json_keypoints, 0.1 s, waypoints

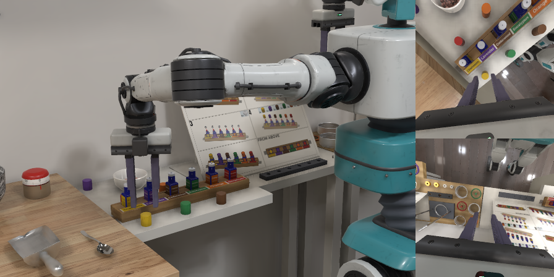R 450 -190 262, 0 0 -100, 0 100 0, 38. L 314 514 48, 0 0 -100, -53 -85 0, 38. Base. Camera -768 1040 554, 80 -52 -29, -55 -84 -2
{"right": {"points": [450.2, -189.7, 381.6, 450.2, -219.0, 261.7, 450.3, -161.1, 261.5]}, "left": {"points": [313.4, 514.0, 167.8, 298.4, 489.6, 47.8, 328.9, 538.4, 47.9]}, "base": [0.0, 0.0, 0.000]}

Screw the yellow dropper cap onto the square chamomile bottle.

{"right": {"points": [449.2, -189.2, 381.3, 449.4, -218.2, 261.3, 449.4, -160.2, 261.3]}, "left": {"points": [312.9, 514.2, 168.0, 298.1, 489.4, 48.0, 328.9, 538.1, 48.0]}, "base": [0.4, 0.0, 0.001]}
